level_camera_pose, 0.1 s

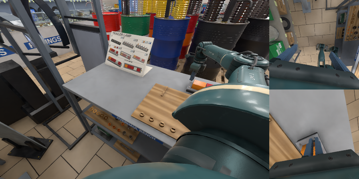R 398 412 609, 1 100 0, 70 -1 72, 8. L -515 120 -33, 1 100 1, 77 -1 64, 110. Base. Head -40 40. Camera 476, 0 65 76, 100 0 0
R599603402501600500570499572008 L371530242501600501577499564110 B500500500 E500500

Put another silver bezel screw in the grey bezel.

R600605402501600500570499572000
